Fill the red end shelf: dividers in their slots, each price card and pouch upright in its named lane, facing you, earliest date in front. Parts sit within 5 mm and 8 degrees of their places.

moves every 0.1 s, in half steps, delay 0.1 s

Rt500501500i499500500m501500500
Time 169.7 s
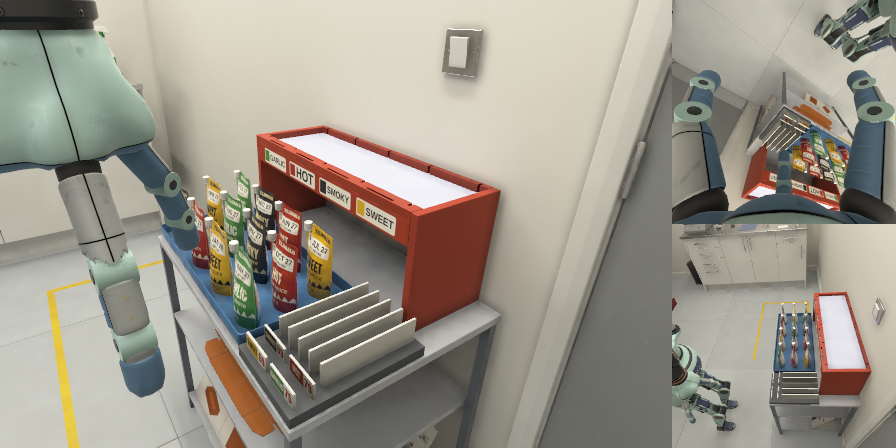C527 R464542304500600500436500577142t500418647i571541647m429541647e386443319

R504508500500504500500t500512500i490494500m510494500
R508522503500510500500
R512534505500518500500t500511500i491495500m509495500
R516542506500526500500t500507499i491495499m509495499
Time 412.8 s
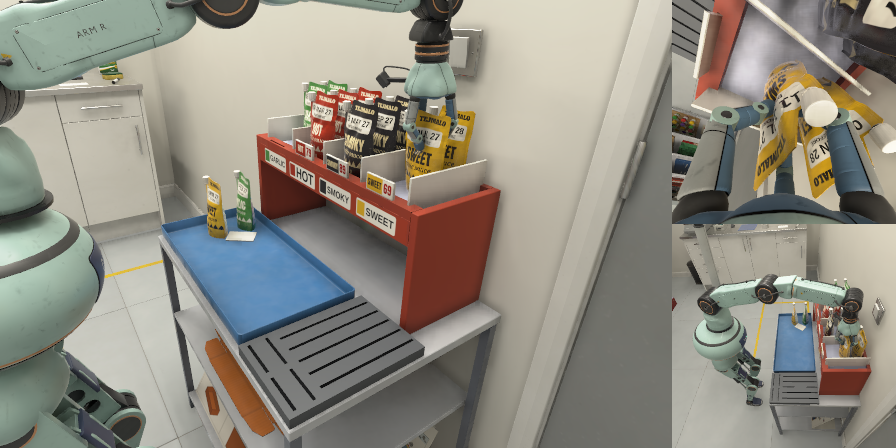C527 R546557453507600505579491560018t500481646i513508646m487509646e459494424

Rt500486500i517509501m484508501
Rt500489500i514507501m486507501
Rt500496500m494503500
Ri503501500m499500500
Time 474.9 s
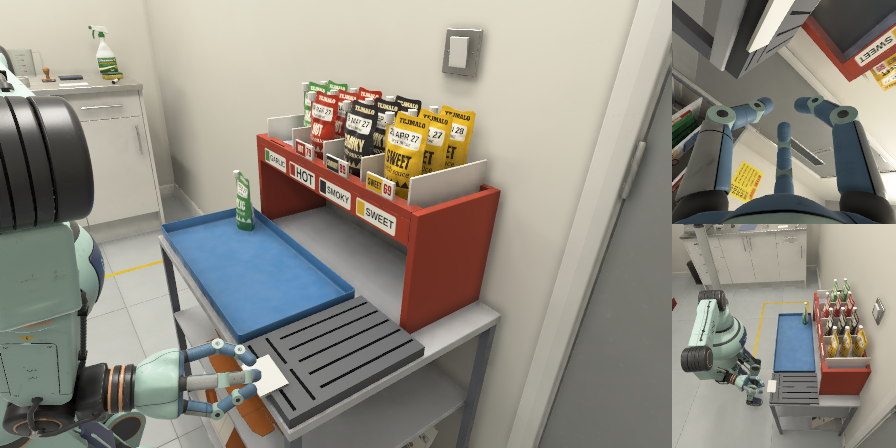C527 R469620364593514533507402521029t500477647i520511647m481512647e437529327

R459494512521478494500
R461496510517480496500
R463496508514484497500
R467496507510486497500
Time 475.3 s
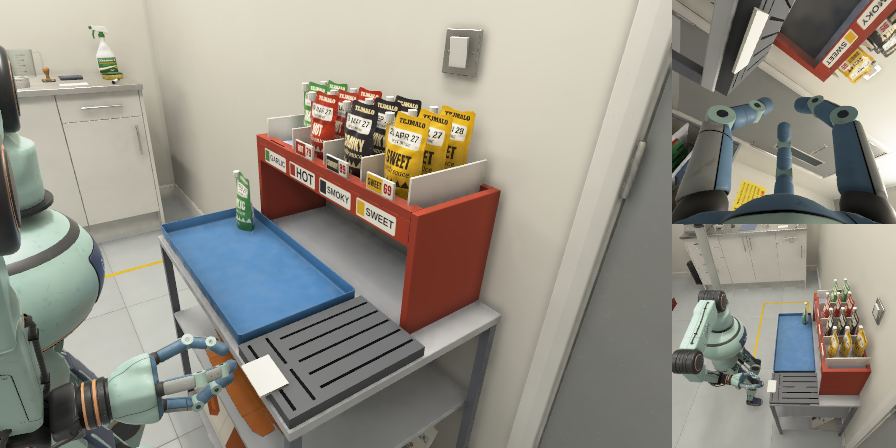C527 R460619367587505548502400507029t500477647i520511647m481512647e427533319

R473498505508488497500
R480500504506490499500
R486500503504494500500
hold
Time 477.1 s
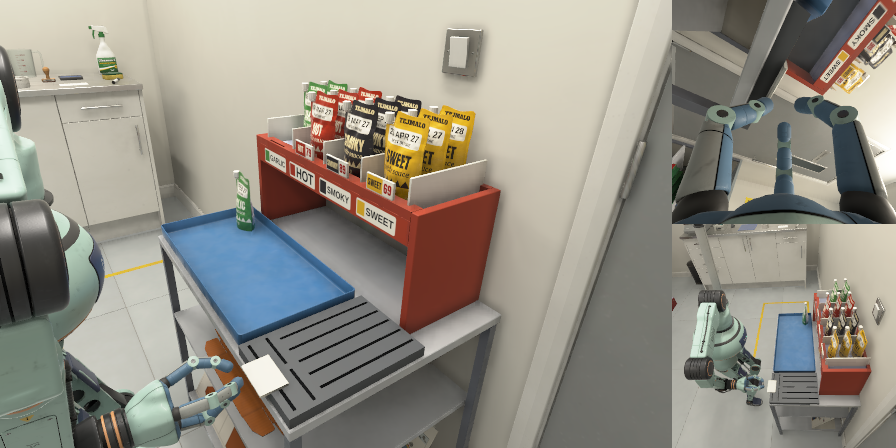C527 R461635373583500556500400500029t500477647i520511647m481512647e429550324

R506518505500500500500
R502506502
hold
hold
hold
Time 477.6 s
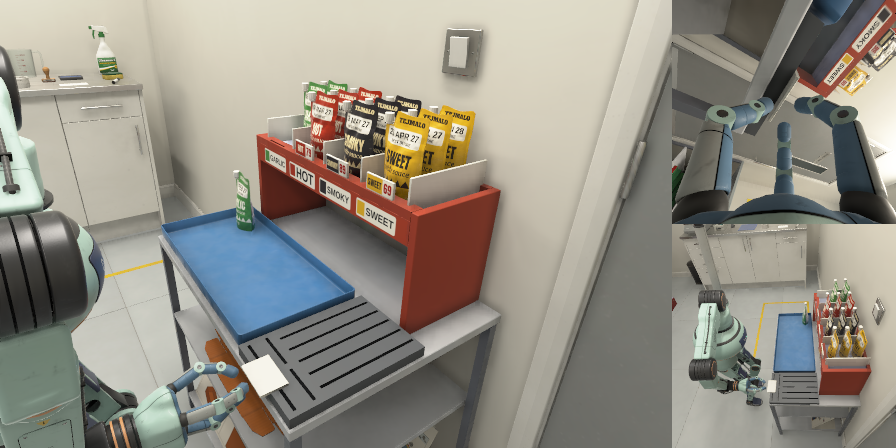C527 R462638374582500557500400500029t500477647i520511647m481512647e431554327

R494484495
R487468491
R481456488
R477448486
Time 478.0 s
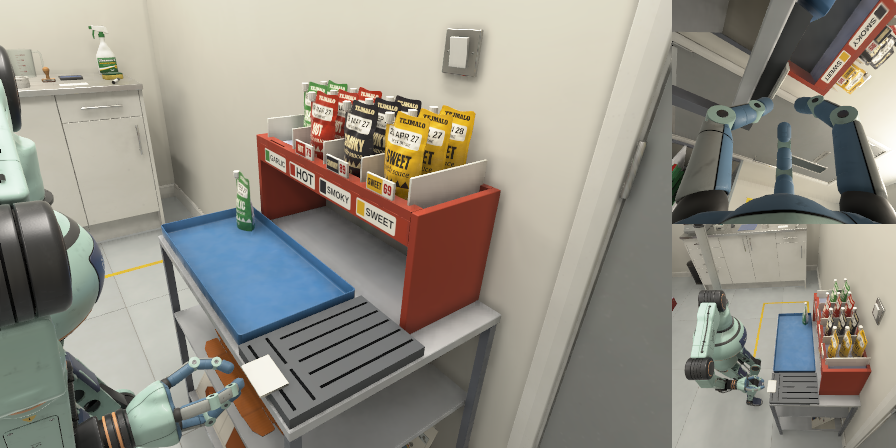C527 R460633373583500556500400500029t500477647i520511647m481512647e429551325

R476446484
R477446484
R481454488
R485466492
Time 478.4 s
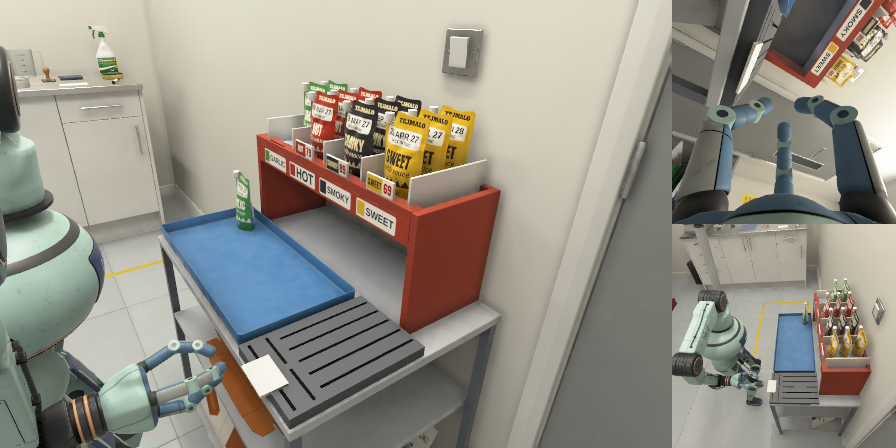C527 R455621369583500556500400500029t500477647i520511647m481512647e424539318

R492482495
hold
hold
R500500500
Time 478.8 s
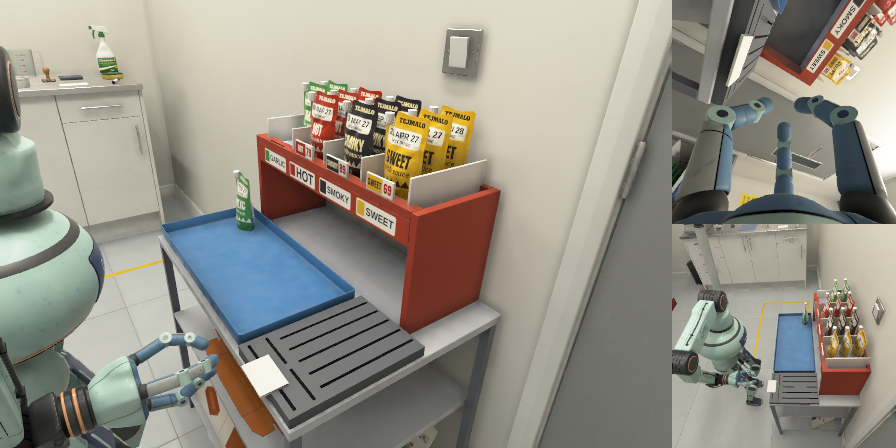C527 R454618368583500556500400500029t500477647i520511647m481512647e421535316

hold
R504502498500500502500
R512506499499500510500
R522512498498500520500
R530518497499502530500
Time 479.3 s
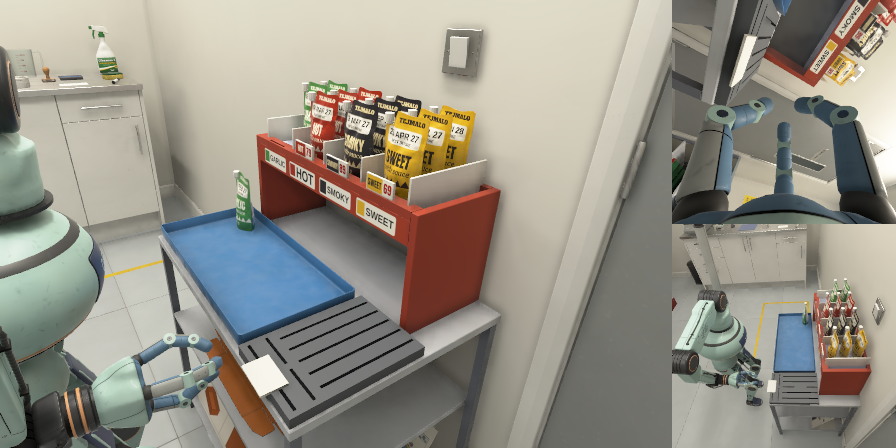C527 R455619368582504556505400500029t500477647i520511647m481512647e422533316

R541522494498504540500
R547526493497508550500
R551526489496514558500
R550524483496522562500
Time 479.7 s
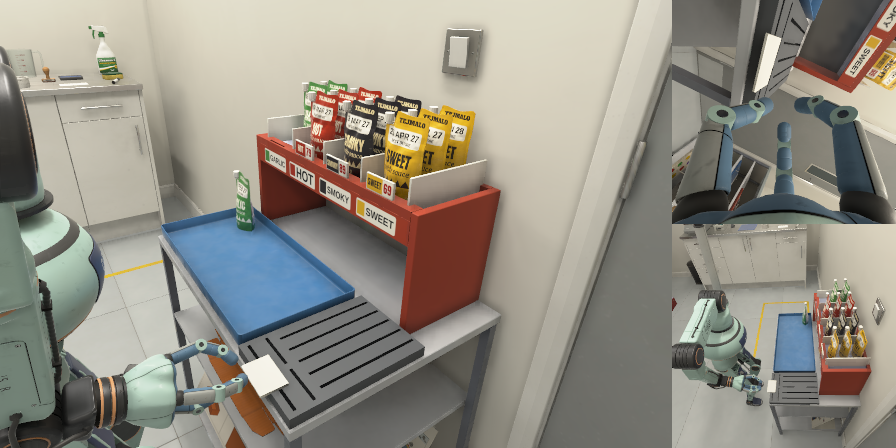C527 R465625367579532553537407501029t500477647i520511647m481512647e432522322

R547518476494534566500
R541510470489544567500
R534500465488552563500
R521492466485556555500
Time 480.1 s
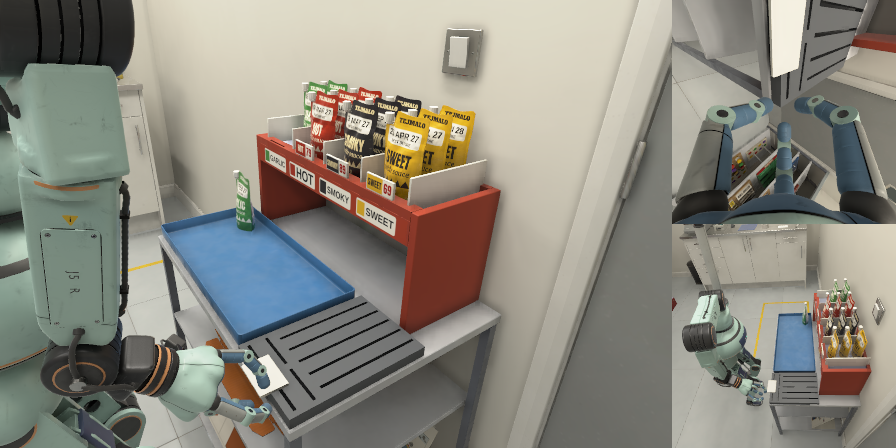C527 R474630360564570530576435489029t500477647i520511647m481512647e445502339

R509482471483556549500
R498474482484556545500
R493470493486554541500
R487468511490548535500
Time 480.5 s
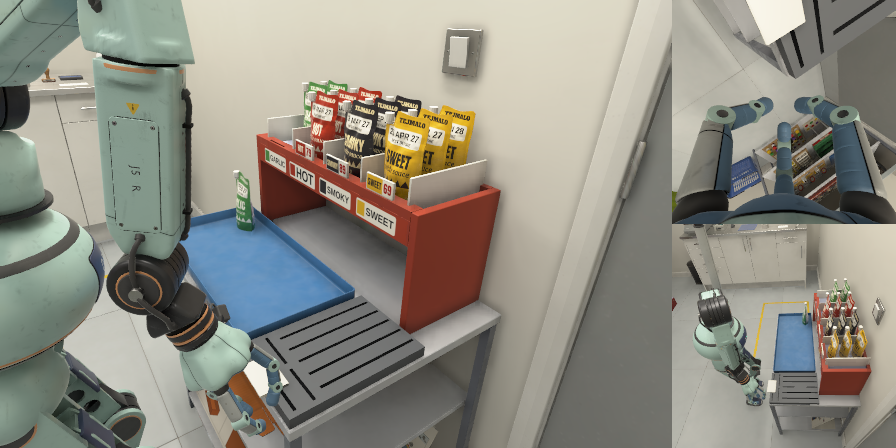C527 R475626354540591497583462460029t500477647i520511647m481512647e450484361

R485468527497544530500
R484470543503540526500
R487470555508536525500
R488470563512530521500
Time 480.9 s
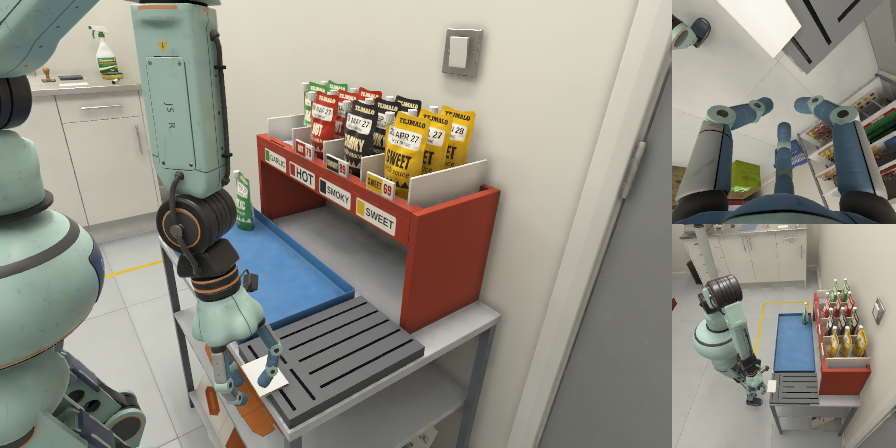C527 R470619361517598487573479435029t500477647i520511647m481512647e449473377

R491472569514526517500
R492476565515522514500
R494480556513518509500
R498484544511514507500
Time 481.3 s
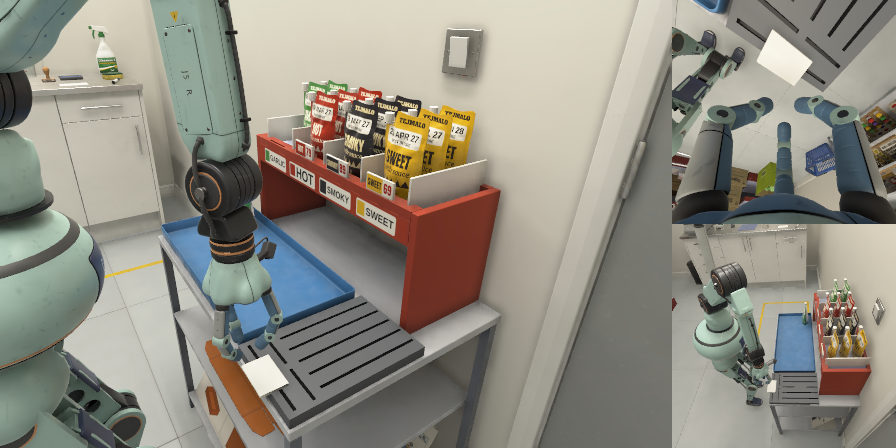C527 R467613375503600495560494420029t500477647i520511647m481512647e447467387

R499490528508508505500
R501496512
R502498502502500500500
hold
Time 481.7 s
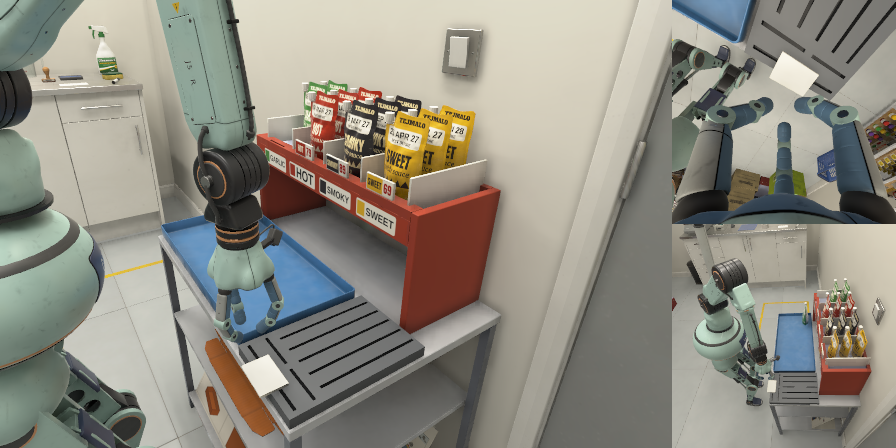C527 R467612381500600500556500417029t500477647i520511647m481512647e445465390

hold
R500504500t500499500i501501500m499500500
R502514502t500487500i511507500m489506500
R505524507t500479500i518511500m481510500
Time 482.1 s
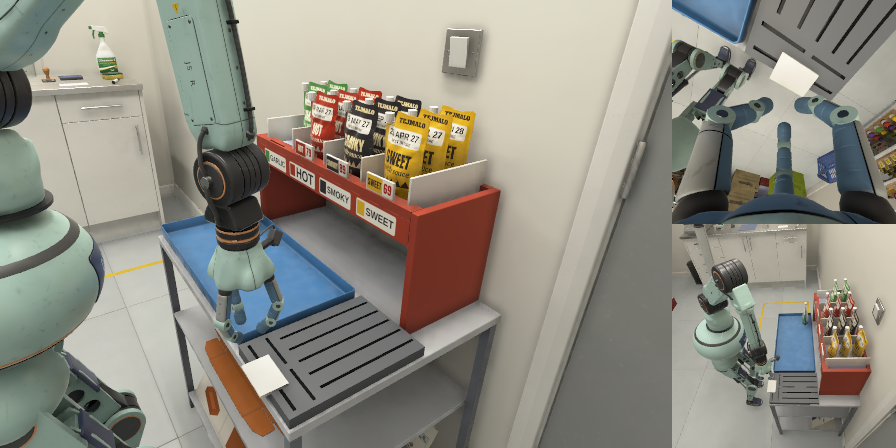C527 R467612381500600500556500417030t500477647i520511647m480512647e445465390

R507530509
R505534511i511506500
R505536513
R507534511
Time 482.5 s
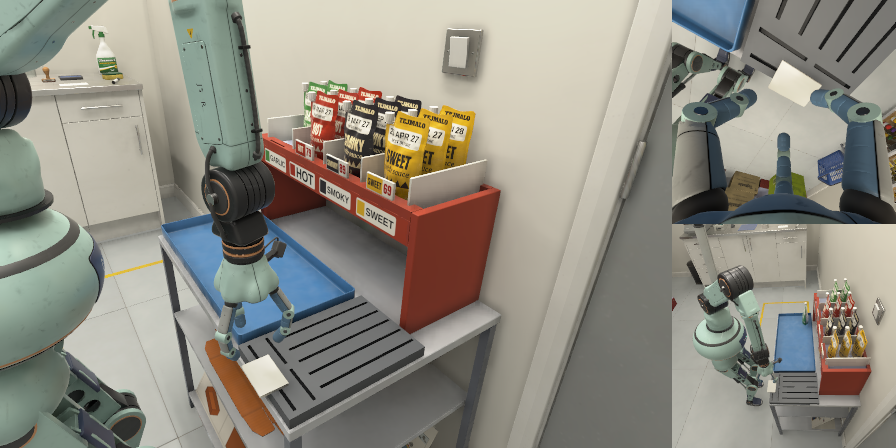C527 R468619383500600500556500417070t500457647i537521647m463521647e450471390

R507534509
R505534509
R505532507
R506528505
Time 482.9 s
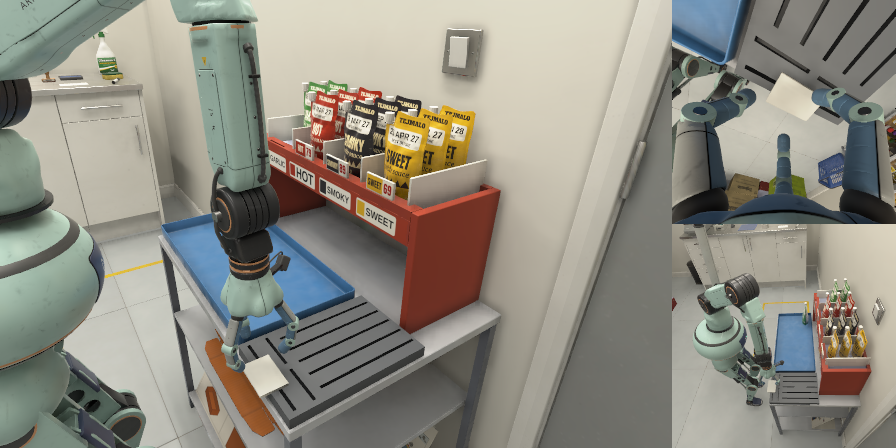C527 R469627385500600500556500417071t500456647i538522647m462522647e455478392

R504526504
R502520502
R500512500
hold
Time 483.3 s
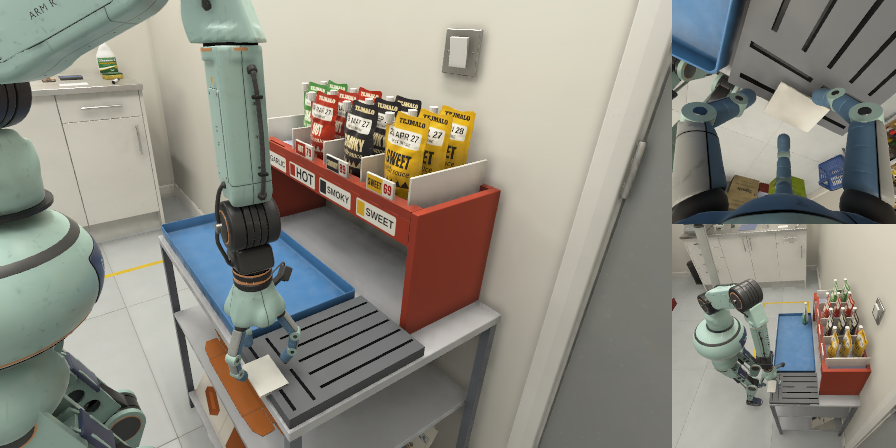C527 R470632386499600500556500417071t500456647i538522647m462522647e458483392

hold
hold
hold
R500506500
R502512500
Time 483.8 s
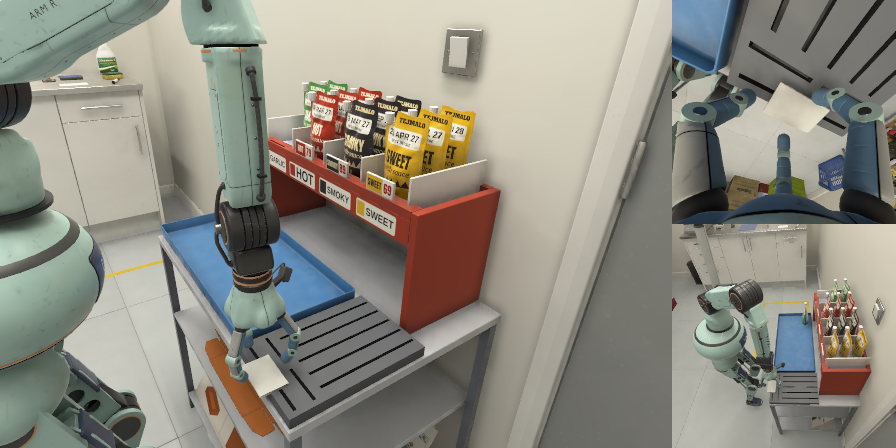C527 R470632385500600500556500417071t500456647i538522647m462522647e458483392

R502514500
R500514500
R500514500
R502512500
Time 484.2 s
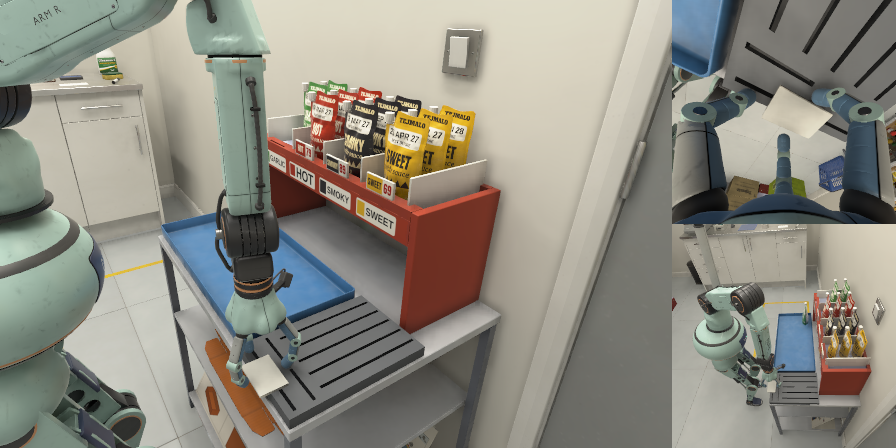C527 R470636385499600500556500417071t500456647i538522647m462522647e459486392

hold
hold
hold
Rt500512500i490494501m511494500
hold
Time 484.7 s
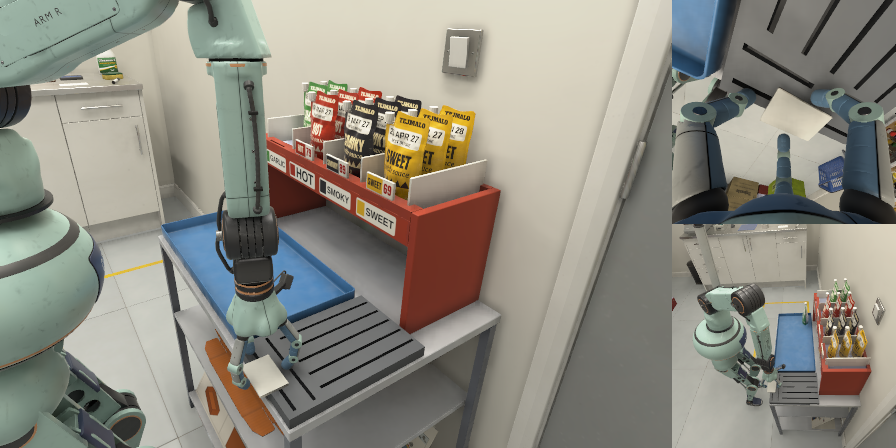C527 R470636385500600500556500417071t500456647i537521646m462522647e460487392

R498504500500500500500t500512500m510494500
Rt500504499i493496499m505497499
Rt500505498i490494497m507496497
hold
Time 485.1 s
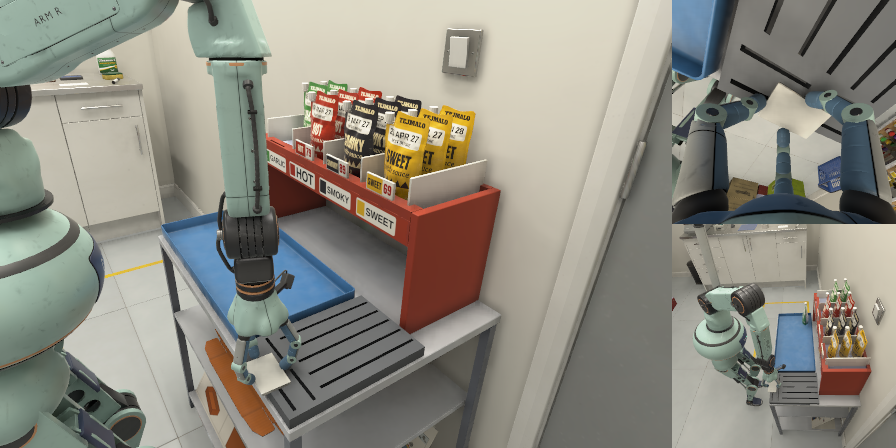C527 R471636385500600500556500417051t500469646i531517647m471516647e460487392

R494506501t500505499i490495498m508497498
Ri490496498
hold
hold
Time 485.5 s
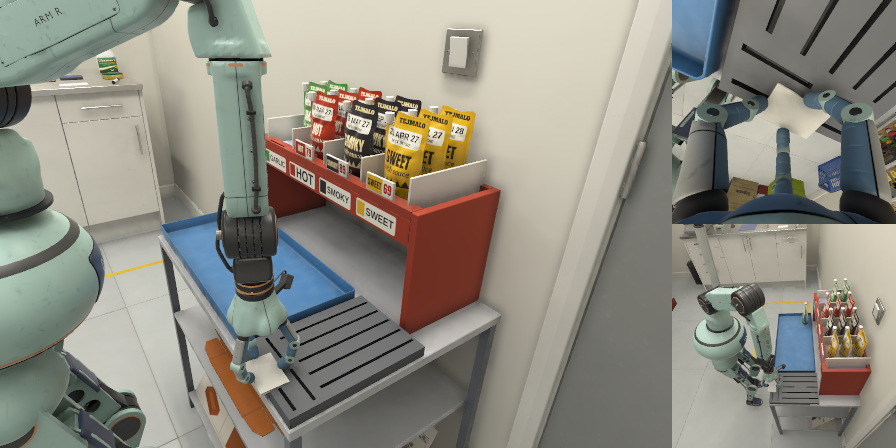C527 R470636385500600500556500417047t500471646i530516646m472515646e460487392

R496504500
R496502500
R500498502
R502496504
R506494505
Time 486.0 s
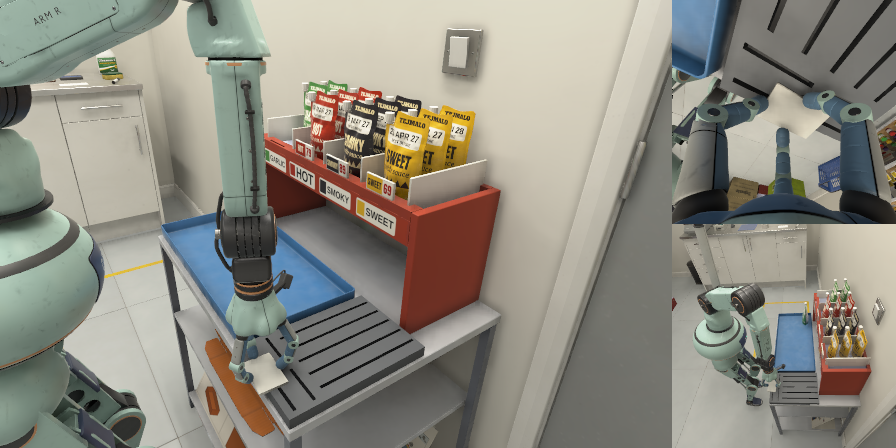C527 R470636385500600500556500417046t500472646i529515647m471514646e459487392

R508494505
R511494507t500496501i497501500m503502500
R513492509i497502500
R513494509m504502500
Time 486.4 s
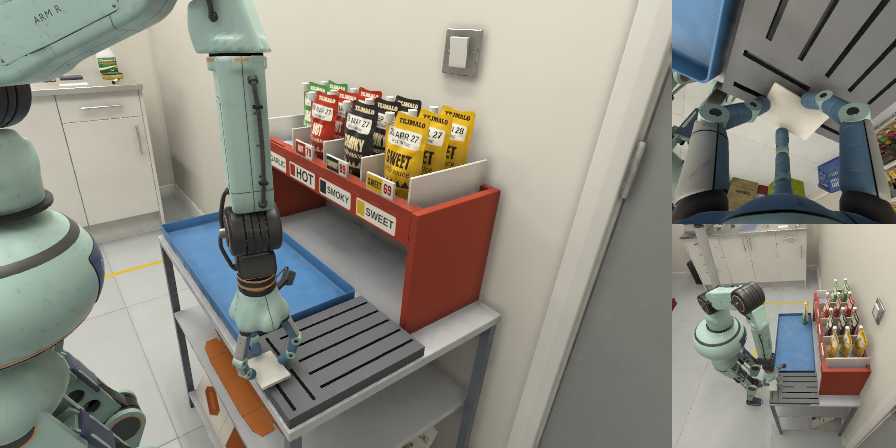C527 R472635387500600500556500417044t500473645i529514646m471514647e459486393

R515494510i496501500
R513496509m505500499
R511498507i495500499
Rm506499499
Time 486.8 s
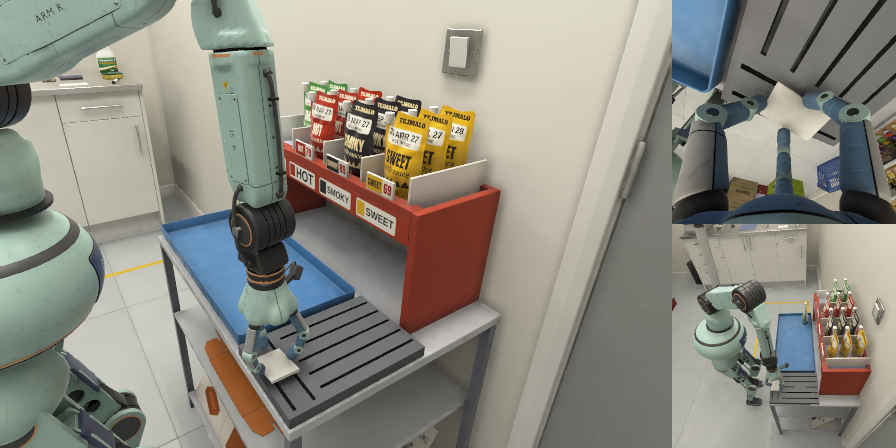C527 R475633389500600500556500417048t500470646i529516647m471516647e459485395

Ri494499499
hold
Ri493499498m507499498
hold
Ri492499498m508498498
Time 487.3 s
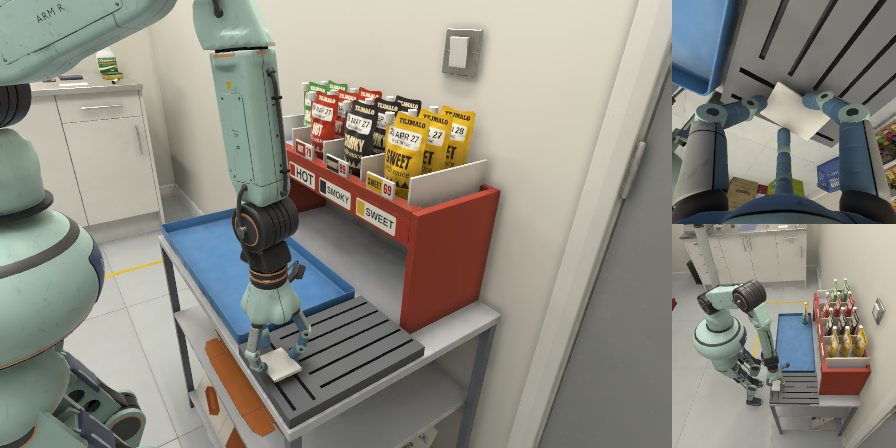C527 R476633389500600500556500417048t500470646i529516648m471516647e459485395

Ri492499498
Ri491498497
R500498500m509498497
R502498500
R502496500i490498497m510498497
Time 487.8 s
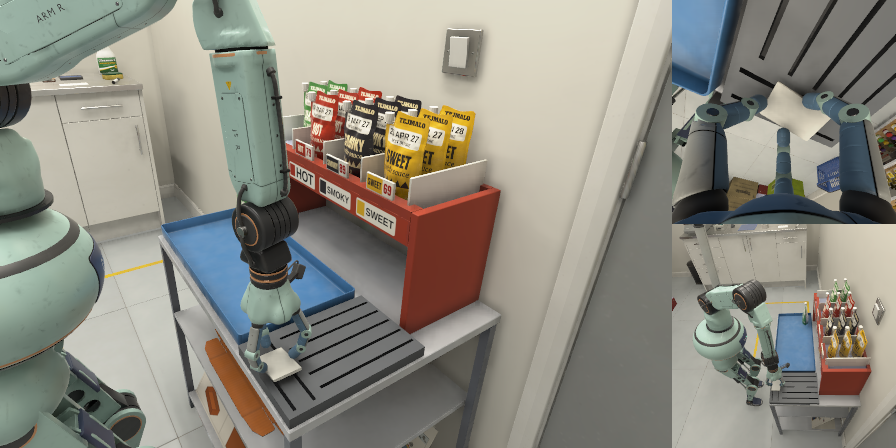C527 R476633389500600500556500417048t500470646i529516647m471516647e459485395

R504494500500496500500m511498497
R504492500500490500500i489498497
R504490500500484500500
R504488498500478500500i488498497m512498497
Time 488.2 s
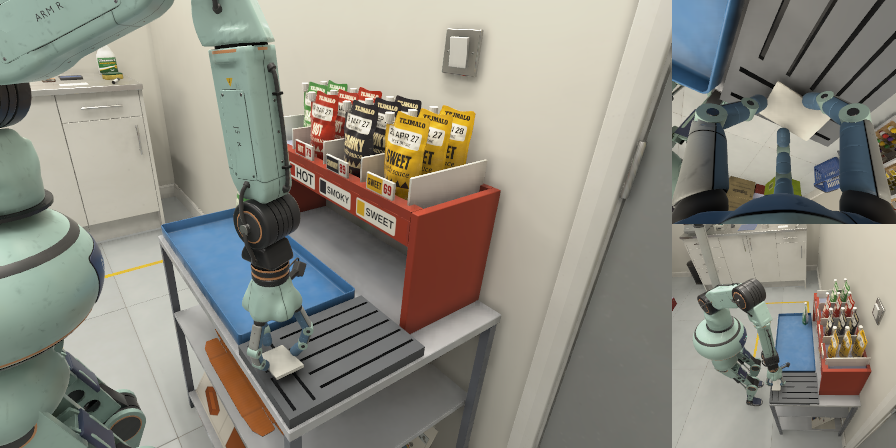C527 R476632389500600500559500419048t500470646i529516647m471516647e458484395

R502490498500474500500
R502492498500472500500i487498496m513498496
R502494496500470500500
R500496496500468500500m514497496
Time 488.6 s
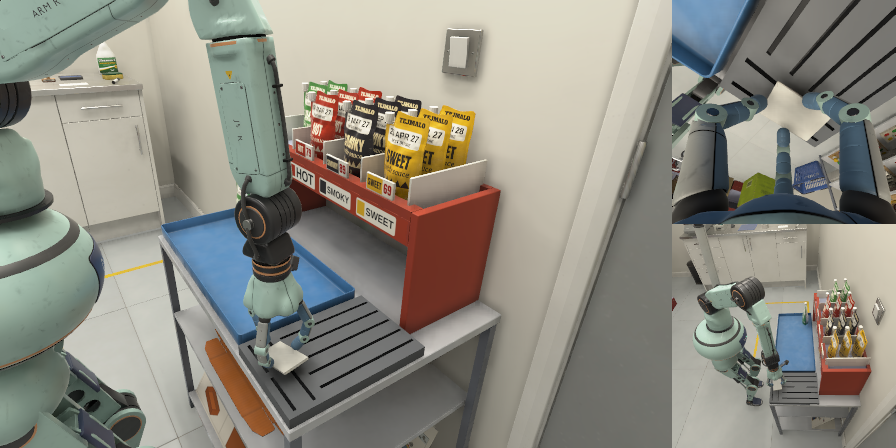C527 R477630389500600500573500432048t500470646i529516647m471516647e457482395

R498498496500464500500i486498496
R496500496500462500500
R496500496500460500500i485497496m515497496
R499500494500458500500i485497495
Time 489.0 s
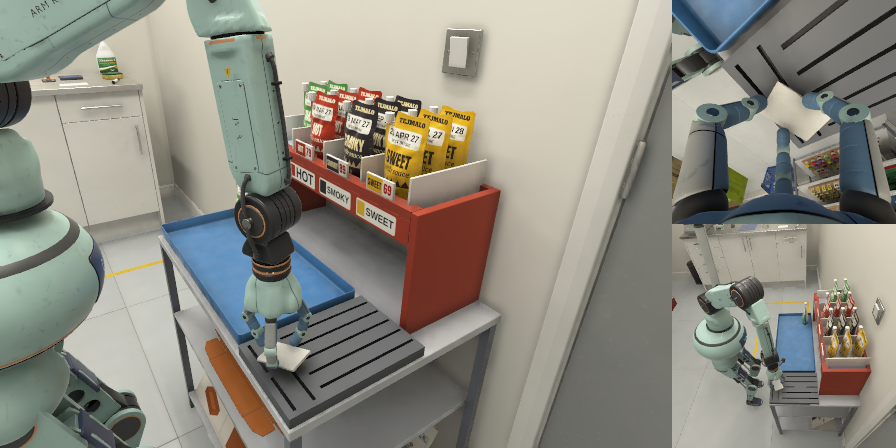C527 R477629388500600500589500454048t500470646i529516647m471516647e457482394

R499500494498458500500m516497495
R499502494498456500500i484497495
R499500494500454500500m517497495
R499500494500452502500i483497495
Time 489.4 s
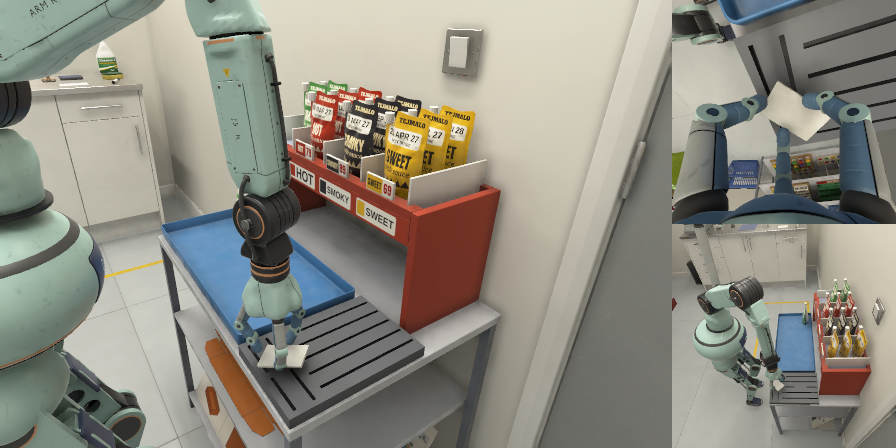C527 R477629387500600500599500486047t500470646i529515647m471515647e457482394

R501500494500450502500m518497494
R501500494500450500500i482497494
R503500494500450500500
R503500494500450500500m519497493
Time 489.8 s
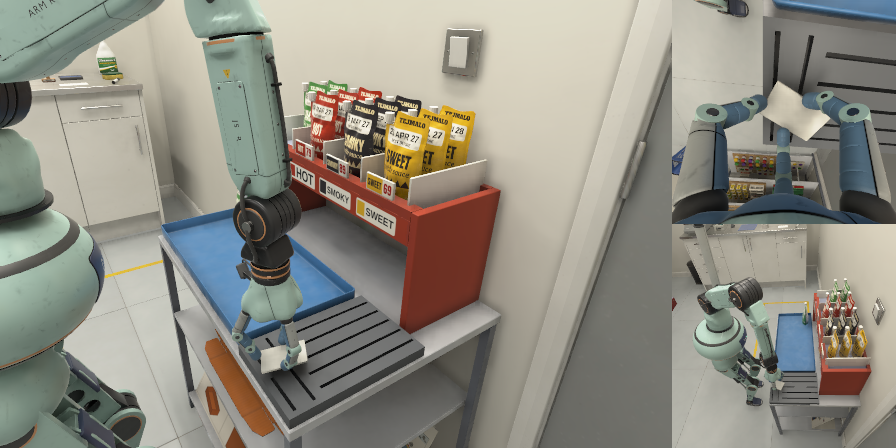C527 R477629386500600500597500523047t500470646i529515647m471515647e457482392

R503500494500450500500i481497494
R503500494500448500500
R505500494500450500500i480497493m520497493
R504500496500450500500
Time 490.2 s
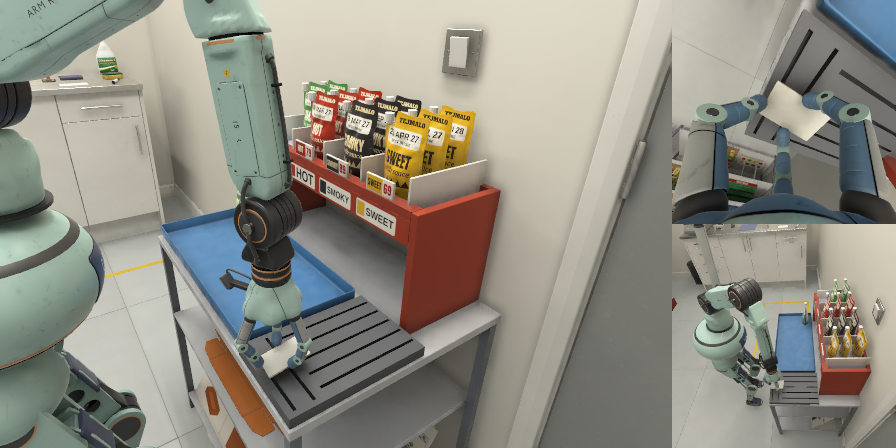C527 R477629384500600500581500559047t500470646i529515647m471515647e457482392

R504500496500450500500i479497493m521497493
R506500497500448500500
R506500497498450500500i478497493
R506500497498452500500m522497493
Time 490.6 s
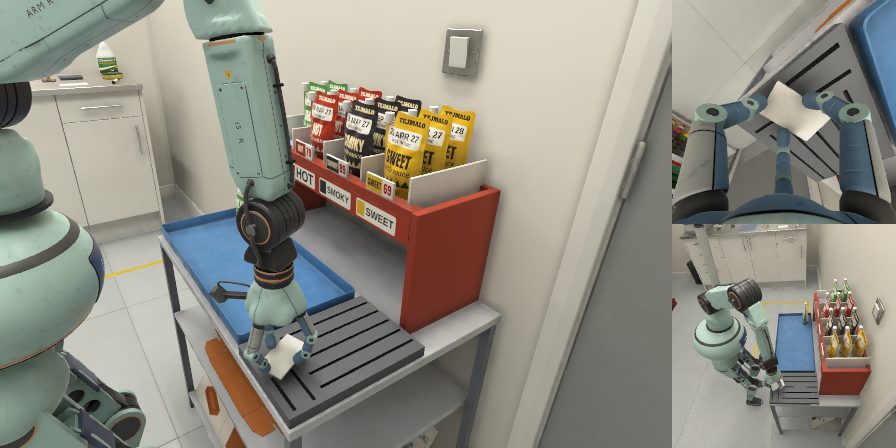C527 R479629384500600500552500586047t500470646i529515647m471515647e457482391

R506500499500452500500m522497492
R506500499500452500500i477497492m523497492
R506500499500454500500
R506500501500456500500i476496492m523496492
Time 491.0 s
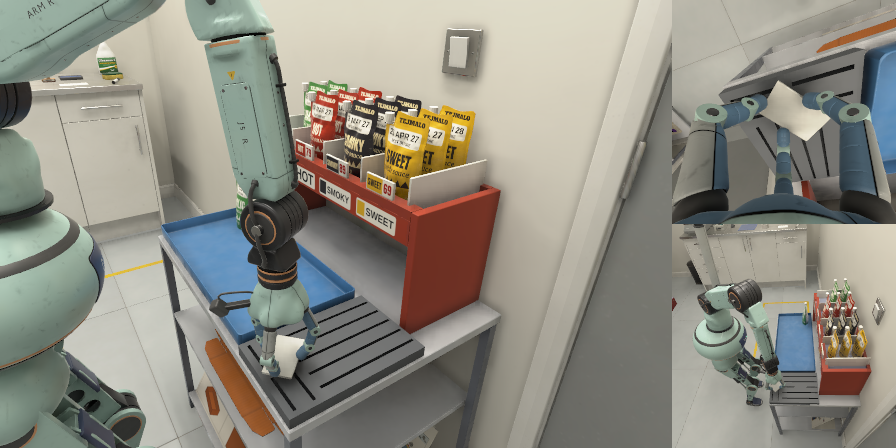C527 R480629383500600499517501599048t500470646i529516647m471516647e457483391

R504500500500458500500m524496491
R502500500500460500500i475496491
R500500498500462500500
R496502496500462500500m525496491
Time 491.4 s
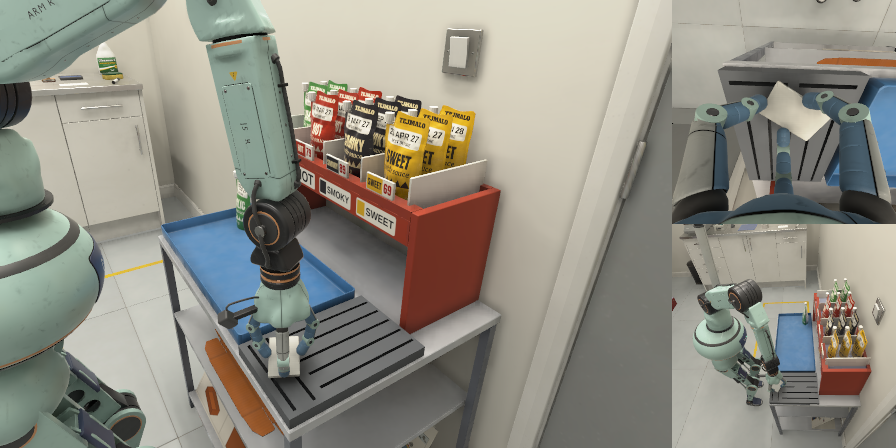C527 R481629383500600499485501599047t500470646i529516647m471515647e458483391

R493502493500466502500i474496491
R491502493498468502500i474496490m526496490
R491502493498472500500
R491502493498474500500i473496490
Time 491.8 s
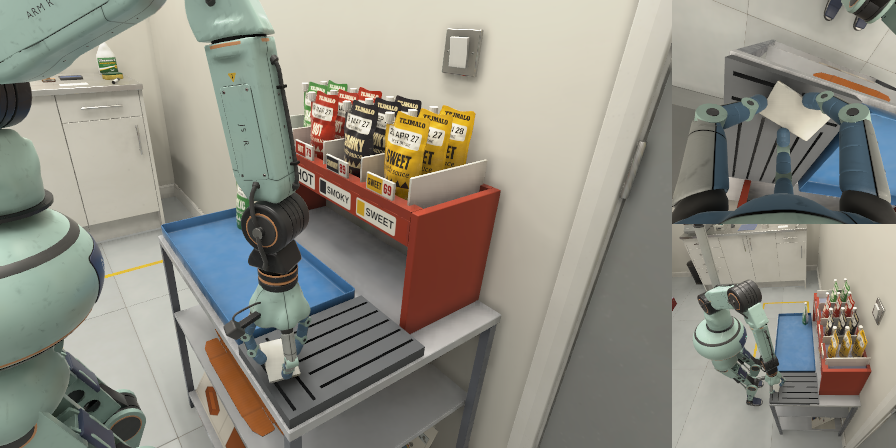C527 R480630382499600499459501591047t500470646i529516647m471515647e458483390

R491502493498476500500m527496490
R489504493498480502500i472496489
R489504493498488502500
R491502493m528496489
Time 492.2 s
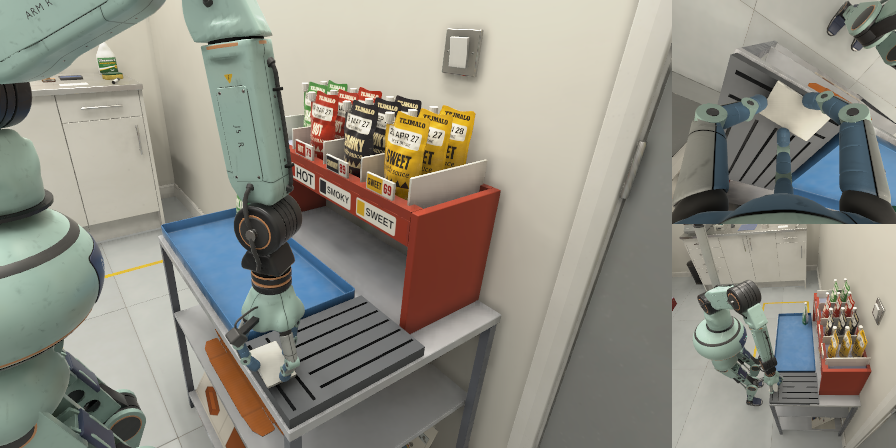C527 R477630380500600497443502582047t500470646i529516647m471515647e458483390

R492502495i471496488
R494500497m529496489
hold
Ri470495488
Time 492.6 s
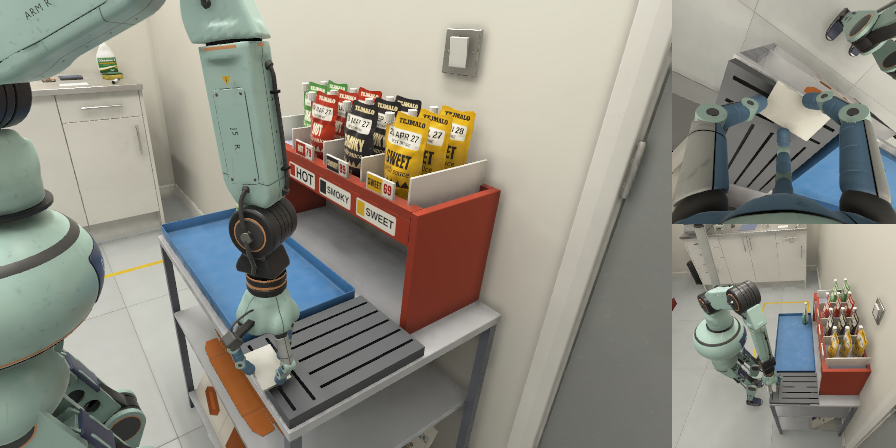C527 R476631379499600497441502581047t500470646i529516647m471516647e458483389

Rm530495488
Ri469495487
hold
Rm531495488
Rm531495487
Ri468495486
R500502500m532495487
R498510498m532495486
R496516498i467495485
R498518498m533495486
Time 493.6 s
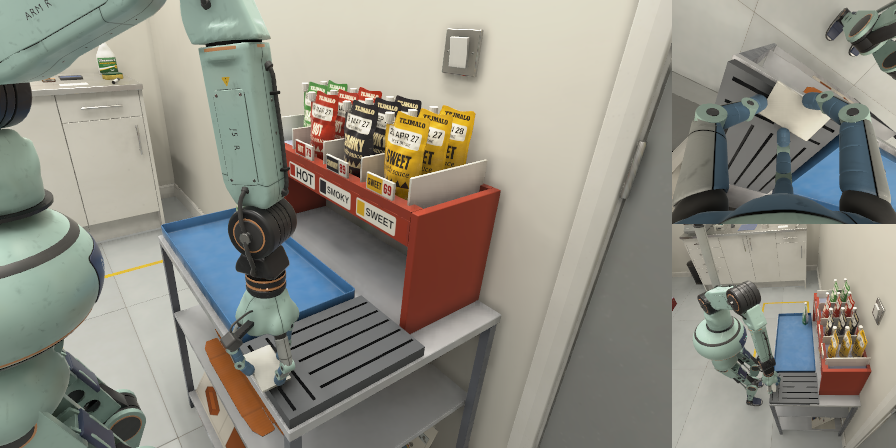C527 R476632379499600497442502581047t500470646i529516647m471516647e458484389

R500514498i466495485
R500512500m534495485
R498510500i466494484
R500506500i465494484
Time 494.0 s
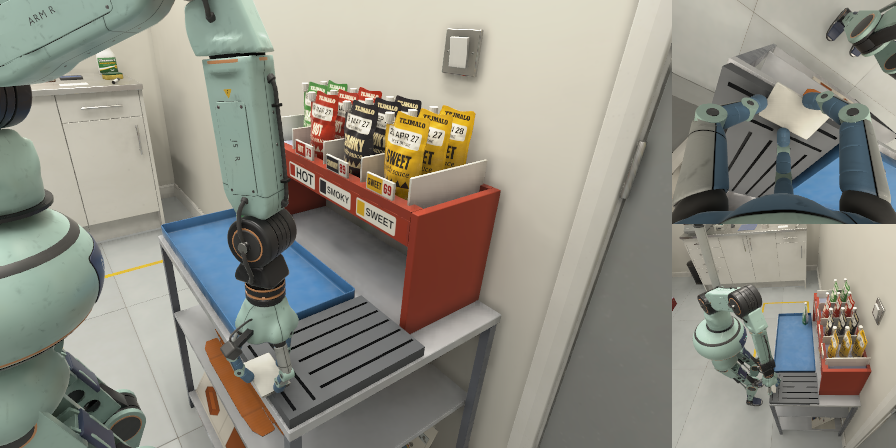C527 R475635379499600496442502581047t500470646i529516647m471516647e459487388

R500502500
Rm535495484
Ri464494483
Rm535494484
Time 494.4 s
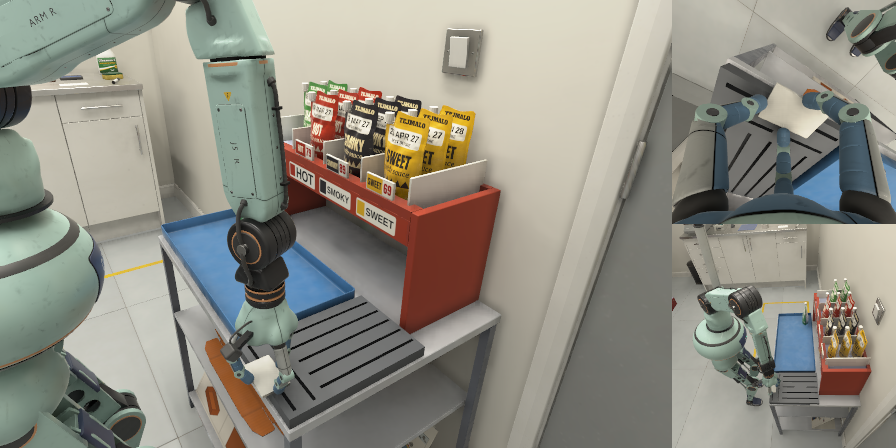C527 R475635379499600497442502581047t500470646i529516647m471516647e460487388

Rm536494484
Ri463494482m536494483
hold
Rt500493500i468497484m531498485
Rt500492501i469498485m530499486
Rt500493500i470499485m529499486
Rt500497500m529499487
Ri471499487m528499488
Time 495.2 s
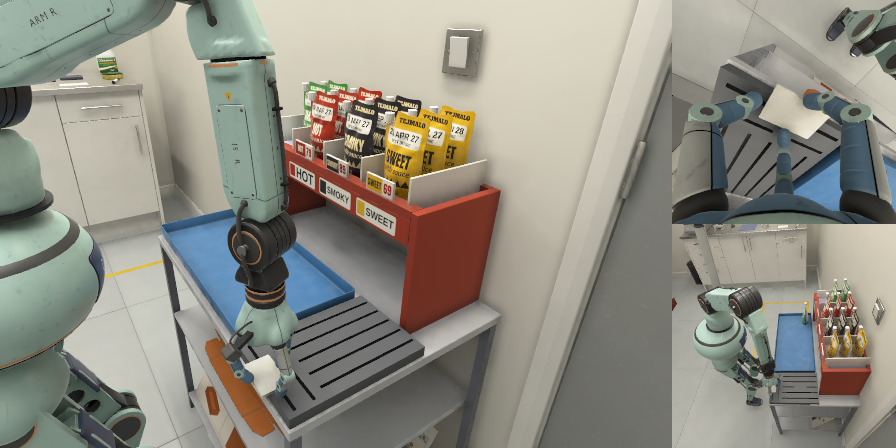C527 R475636379499600497442502581053t500463647i529517646m471517646e460487388

Ri472498488
Ri473498488m528498488
Rm527498488
Ri474497489m527498489
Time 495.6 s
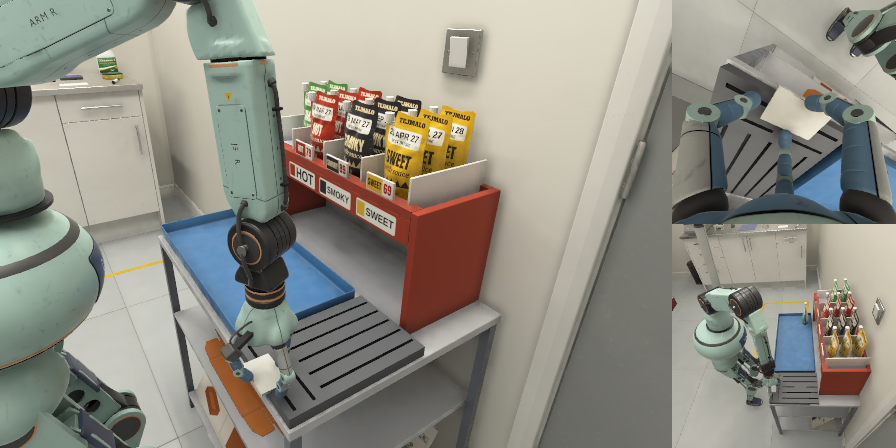C527 R475636379499600496442502581055t500462646i528519646m470519646e460487388

R500490500i475497490m526498489
R500478500i476497490m526497490
R498466500i476497491m525497490
R500462500i477497491m525496491
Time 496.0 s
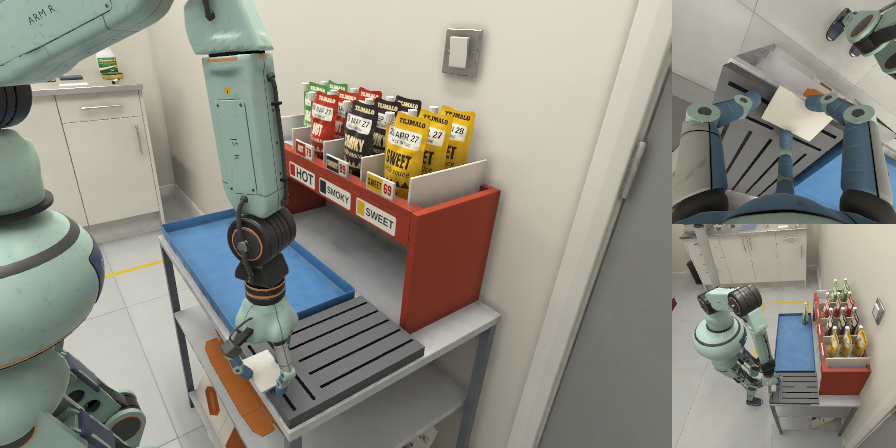C527 R475633379499600497442502581056t500462646i529519645m471520646e459485388

R500468500i477497492m524496491
R500476500i478497492m523496492
R500486500i479496493m523495492
Rm522495492
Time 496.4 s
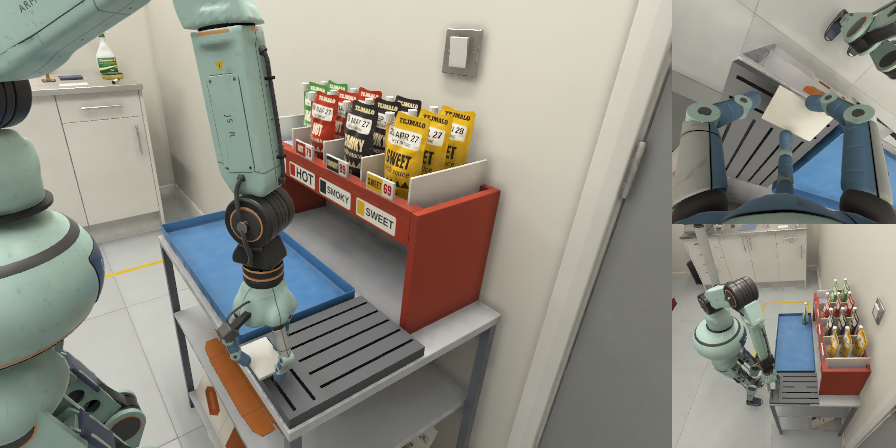C527 R475626379499600497442503581056t500462646i529519645m471520646e455479389

Ri480496494m522495493
Ri481496494m521495493
hold
Ri482496495m519495494
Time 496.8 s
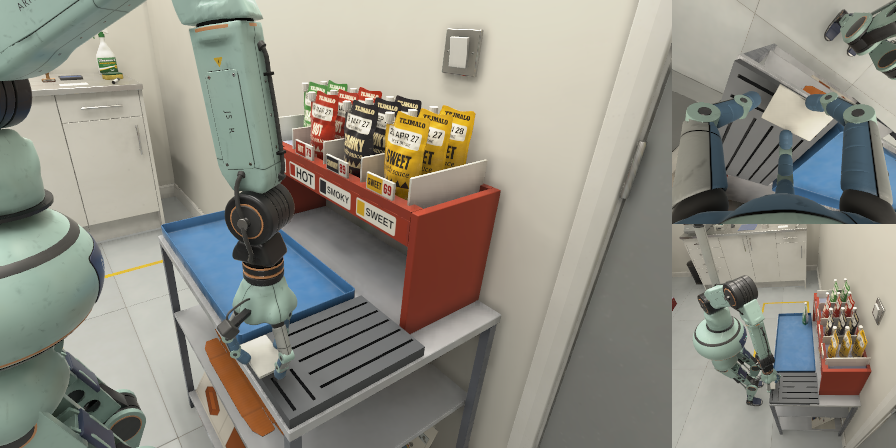C527 R475626379499600497442502581056t500462646i529519646m471520646e455479389

R500502500
R502514498i483496495m518495495
R502526498m517495495
R502532498i483496495m516496495
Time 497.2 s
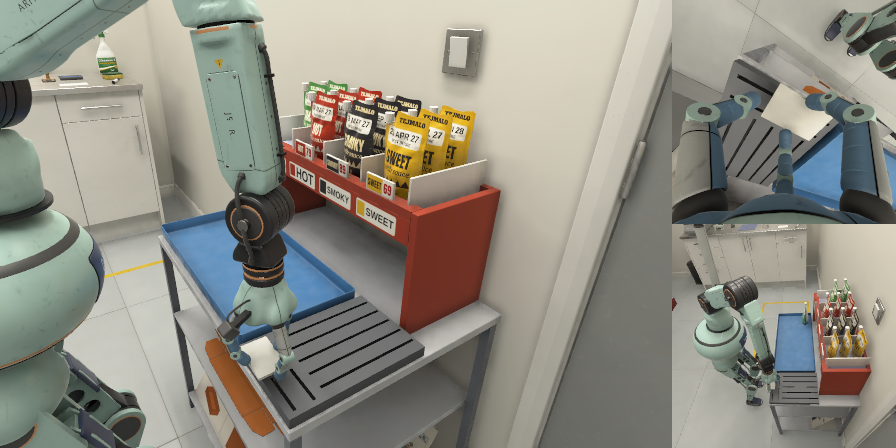C527 R475627379499600497442502581055t500462646i530519646m472518646e456480389

R502532498i484497496m515497496
R502526498m514498496
R502520500i485497496m513498496
R502516500i486497496m512498497
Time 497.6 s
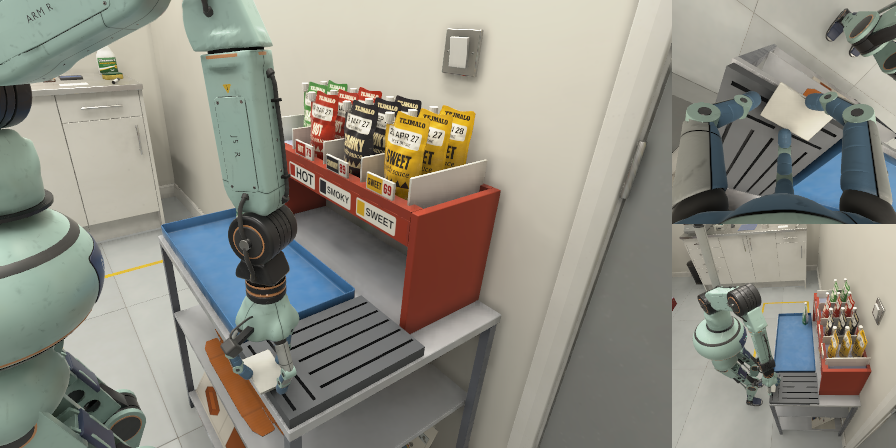C527 R476634378499600497442502581055t500462646i530519646m472517646e459486388

R500512500
Ri487497496m511499497
Rm510499497
Ri488497497m509500498
